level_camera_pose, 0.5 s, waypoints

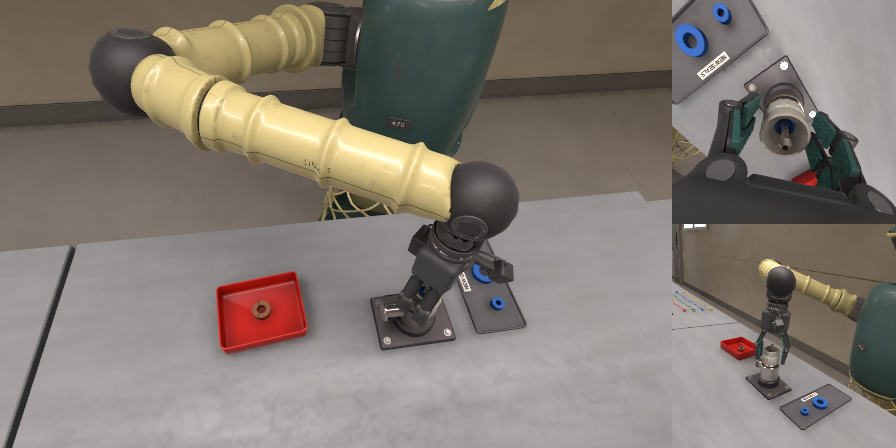R 165 532 251, 0 100 -1, -66 -1 -76, 69. Base. Camera 1498, 3 81 59, 100 -4 0
R541633313500600499434499424069 B500500500

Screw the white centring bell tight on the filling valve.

R541633313500600499434499425041
